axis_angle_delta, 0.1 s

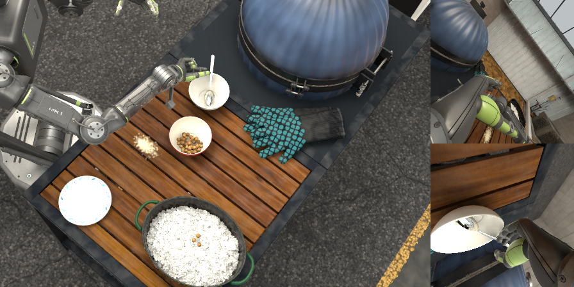R 649 51 866, 91 34 -23, -40 56 -73, 16, tips 15 31 124, 24 62 125, 7 62 125, -10 41 64, -22 40 58. L 409 90 1114, 14 -99 -3, -99 -14 5, 96, tips 15 12 123, 21 -106 124, 4 -106 125, -13 -107 122, -28 -104 102. Camera 616 -983 2546, 5 41 -91, 99 6 8

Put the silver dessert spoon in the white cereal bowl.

right position: -0.6 1.7 0.1; gripper: 1.6; thumb: 0.0 0.0 0.0; index: 0.0 0.0 0.0; middle: 0.0 -0.1 0.0; ring: 0.0 0.0 0.1; little: 0.0 0.0 0.0
left position: 0.0 0.0 0.0; rotation: 0.42 -0.89 0.16 0.1
